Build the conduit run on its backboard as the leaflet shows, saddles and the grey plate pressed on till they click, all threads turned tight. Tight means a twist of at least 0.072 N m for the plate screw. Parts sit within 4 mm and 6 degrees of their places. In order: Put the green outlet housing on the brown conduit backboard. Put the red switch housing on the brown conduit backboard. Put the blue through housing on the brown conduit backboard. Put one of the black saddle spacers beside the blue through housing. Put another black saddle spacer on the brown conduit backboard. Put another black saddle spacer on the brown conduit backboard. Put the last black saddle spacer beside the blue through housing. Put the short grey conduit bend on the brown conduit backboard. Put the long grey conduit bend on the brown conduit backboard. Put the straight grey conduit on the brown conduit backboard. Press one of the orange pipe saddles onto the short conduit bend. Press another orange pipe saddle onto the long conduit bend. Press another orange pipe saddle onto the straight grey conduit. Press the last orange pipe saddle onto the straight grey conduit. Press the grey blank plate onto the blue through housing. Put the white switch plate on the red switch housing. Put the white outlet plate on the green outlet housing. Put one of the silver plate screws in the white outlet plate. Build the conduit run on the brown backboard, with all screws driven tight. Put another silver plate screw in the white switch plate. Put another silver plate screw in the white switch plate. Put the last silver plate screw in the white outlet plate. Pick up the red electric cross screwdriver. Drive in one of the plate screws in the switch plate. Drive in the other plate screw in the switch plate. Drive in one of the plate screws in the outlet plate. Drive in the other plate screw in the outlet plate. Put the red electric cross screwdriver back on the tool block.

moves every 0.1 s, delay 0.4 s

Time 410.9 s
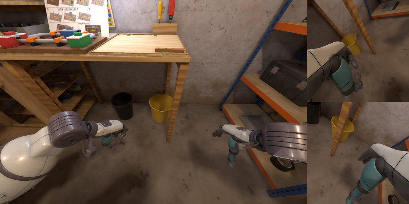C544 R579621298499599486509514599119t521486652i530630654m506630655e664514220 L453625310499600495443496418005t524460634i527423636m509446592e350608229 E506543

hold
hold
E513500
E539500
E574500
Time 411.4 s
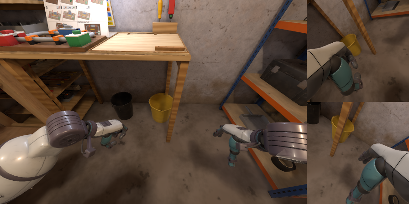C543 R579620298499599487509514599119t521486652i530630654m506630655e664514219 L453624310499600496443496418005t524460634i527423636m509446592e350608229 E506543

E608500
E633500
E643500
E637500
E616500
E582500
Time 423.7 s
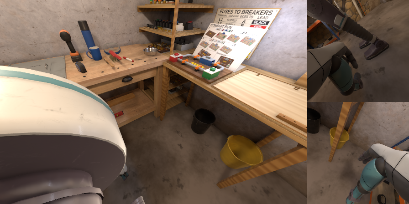C543 R617627211488599493586514550119t521486652i530630654m506630655e600509102 L439754304508599488450515585005t524460634i527423636m509446592e383602336 E560543

hold
hold
hold
hold
L512501500499501502500
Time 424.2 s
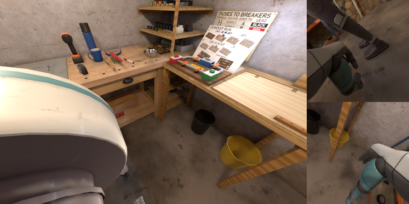C543 R617627211488599493586514550119t521486652i530630654m506630655e600509102 L440758304508599488450514586005t524460634i527423636m509446592e384604335 E560543

L525502498497503504500
L540504497496504506500
L545504496495504507500
L549505496495504508500
L549505496495504508500
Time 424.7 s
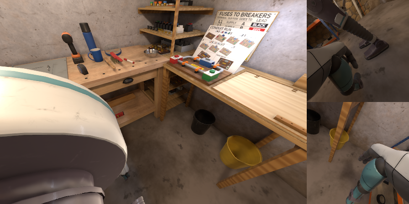C543 R618627211488599493586514550119t521486652i530630654m506630655e600509103 L443758304506599487451514586005t524460634i527423636m509446592e385605336 E560543

L549505496496505509500
L549504495496505509500
L549504496496505509500
L549505495495504509500
L550505495496504508500
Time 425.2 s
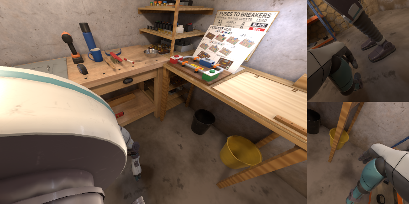C543 R617627211488599493586514549119t521486652i530630654m506630655e600509102 L465760301493597479455516588005t524460634i527423636m509446592e403615341 E560543

L549505495496504508500
L549505495497505509500
L546505494497505509500
L535505490498503508500
L520506484499502506500
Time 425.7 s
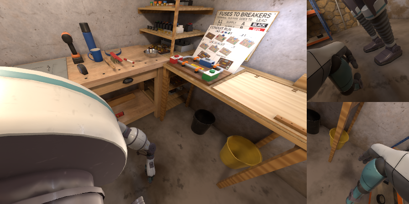C543 R617627211488599493586514549119t521486652i530630654m506630655e600509102 L488762298477594473460516590005t524460634i527423636m509446592e427627340 E560543

L504509472500501505500
L495510461501500505500
L489511456502499506500
L489511455502499506500
L489512456501499505500
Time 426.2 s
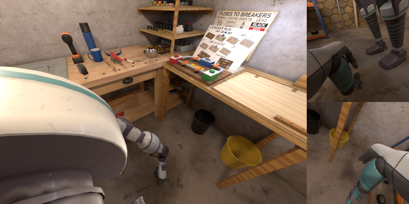C543 R617627211488599493586514549119t521486652i530630654m506630655e600509102 L505765293463588471463515592005t524460634i527423636m509446592e450635334 E560543

L489512455501499505500
L489511455501499505500
L489511455501500506500
L490511456501500506500
L490511456501499505500
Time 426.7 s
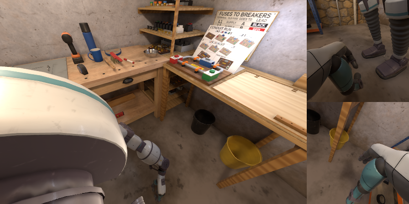C543 R617627211488599493586514550119t521486652i530630654m506630655e600509102 L499771271455585472460509591005t524460634i527423636m509446592e452641327 E560543

L489511456501499505500
L489511457501499505500
L492509465501500504500
L494506474501500503500
L497504486
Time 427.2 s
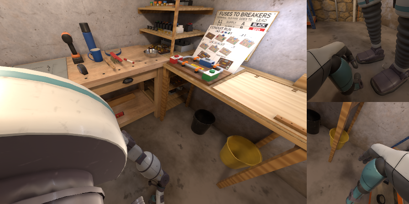C543 R617627211488599493586514550119t521486652i530630654m506630655e600509102 L493777248447580473458503591005t524460634i527423636m509446592e454646316 E560543

hold
L501500500
hold
hold
hold
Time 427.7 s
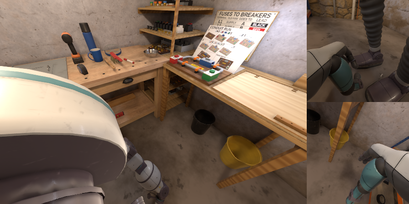C543 R617627211488599493586514550119t521486652i530630654m506630655e600509102 L490780235442577474458500591005t524460634i527423636m509446592e457651306 E560543

hold
L493502497500502500500
L487505495500505500500
L482507493500508500500
L483507493500508500500
L482508493500508501500
L482508493500508501500
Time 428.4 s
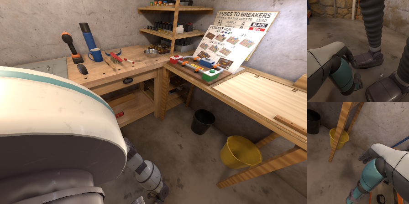C543 R617627211488599493586514550119t521486652i530630654m506630655e600509102 L489780235442577474459500591005t524460634i527423636m509446592e457651306 E560543

L482507492500508500500
L482507493501508500500
L484506493501507500500
L486506494500507500500
L491504497
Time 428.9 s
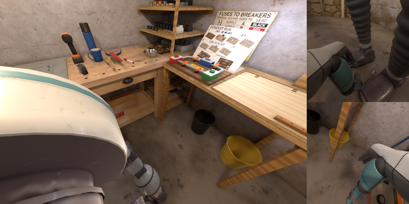C543 R617627211488599493586514550119t521486652i530630654m506630655e600509102 L480784231439577482472500596005t524460634i527423636m509446592e459652301 E560543

L497501499
hold
hold
hold
hold
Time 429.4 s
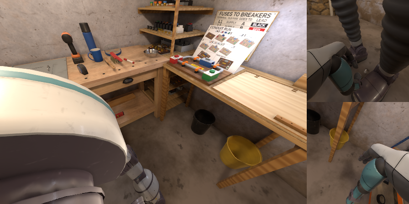C543 R617627211488599493586514550119t521486652i530630654m506630655e600509102 L473787228437577489483500599005t524460634i527423636m509446592e460654297 E560543

L499501500
L497501499
L495501498
L494502498
L494502498
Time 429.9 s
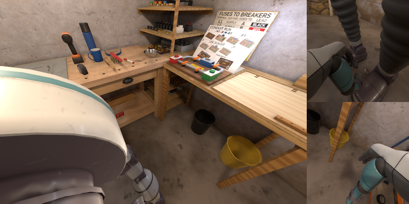C543 R617627211488599493586514550119t521486652i530630654m506630655e600509102 L472787229437577489483500599005t524460634i527423636m509446592e459653297 E560543

L495502498
L495501498
L495502498
L494502498
L494501498
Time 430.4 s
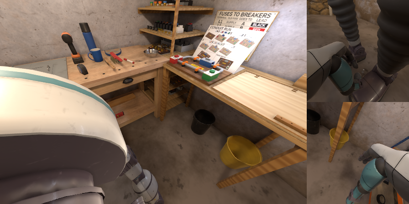C543 R617627211488599493586514550119t521486652i530630654m506630655e600509102 L470788228437577489483500599005t524460634i527423636m509446592e458654297 E560543

L494501498
L494501499
L495501499
L496500499
hold
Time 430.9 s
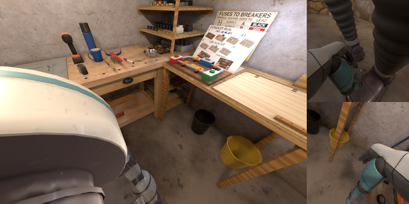C543 R617627211488599493586514550119t521486652i530630654m506630655e600509102 L467789227437577489483500599005t524460634i527423636m509446592e457654296 E560543

hold
hold
hold
hold
Lt500496500i500503500
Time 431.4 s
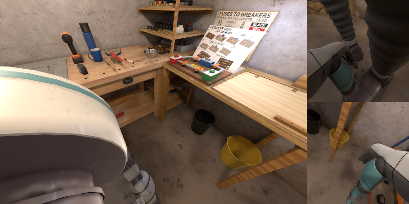C543 R617627211488599493586514550119t521486652i530630654m506630655e600509102 L465789226437577489483500599005t524460634i527423636m509446592e456654296 E560543

Lt500494500i500505500
Li500505500
Lt500496500i501505500
Lt500497500i501505500
Lt500497500i501505500
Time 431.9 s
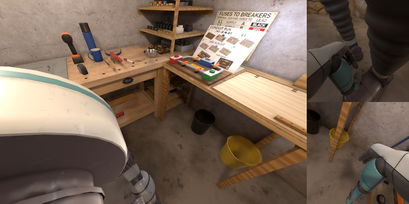C543 R617627211488599493586514550119t521486652i530630654m506630655e600509102 L465789226437577489483500599004t524460634i527424636m509446592e456654296 E560543

Lt500496500i500505500
Lt500495500
Lt500498499i500502499
Lt501496497i501505497m500500496
hold
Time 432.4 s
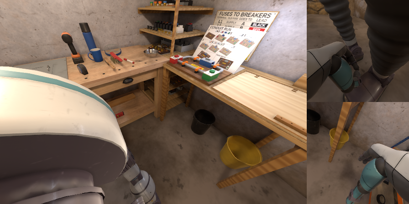C543 R617627211488599493586514550119t521486652i530630654m506630655e600509102 L465789226437577489483500599000t524453634i528432636m509446592e456654296 E560543

Lm500500496
Lm500500496
Lm500500496
Lm500500496
Lm500500496
